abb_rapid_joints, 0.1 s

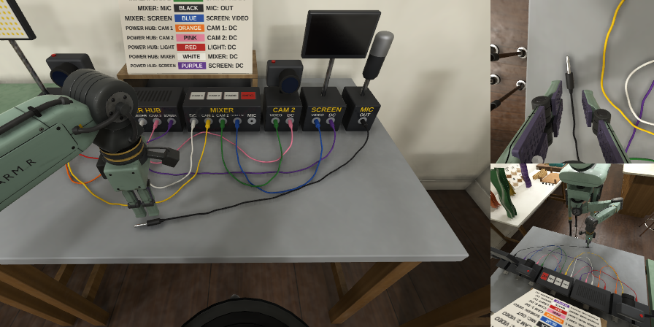R joints -100 105 74 127 -109 -94 -129, 531 206 900, 1 4 -100, 99 16 1, 26. Torso joints 590. Base. Head 0 46. Camera 236 0 1321, 70 0 -72, 0 -100 0
MoveAbsJ [-99.6,105.3,74.1,126.7,-109.4,-94.1,-128.7], vmax, fine, tool0;
g_MoveTo 25.6;
Set_torso [590.3];
Set_base [0.0,0.0,0.0];
Set_head [-0.1,45.9];

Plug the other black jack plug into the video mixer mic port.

MoveAbsJ [-100.9,105.4,75.7,126.4,-108.6,-94.1,-132.1], vmax, fine, tool0;
Set_head [-0.1,45.8];
